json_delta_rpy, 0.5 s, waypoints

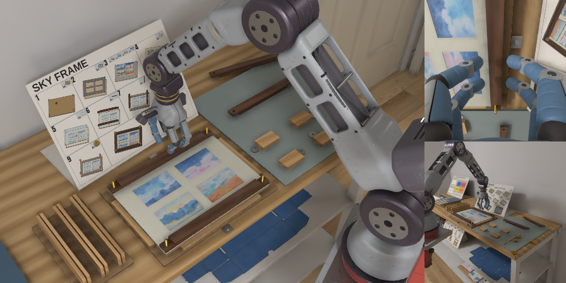R 875 -74 882, 0 0 -100, 94 -33 0, 31, tips 19 -23 146, 18 24 147, -18 24 147, -18 -24 146. Base. Camera 273 749 1919, 35 -60 -72, -86 -50 0

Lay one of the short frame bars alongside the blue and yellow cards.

{"arm": {"position": {"x": -1.9, "y": -5.0, "z": 1.3}, "rotation": {"roll": -0.1, "pitch": 0.1, "yaw": 0.0}, "thumb": {"thumb_x": 0.0, "thumb_y": -0.8, "thumb_z": 1.0}, "index": {"index_x": 0.0, "index_y": 0.2, "index_z": 0.0}, "middle": {"middle_x": 0.0, "middle_y": 0.6, "middle_z": 0.0}, "ring": {"ring_x": 0.0, "ring_y": 0.3, "ring_z": 0.5}}, "base": {"forward": -1.0, "left": -2.2, "turn_left": -0.2}}
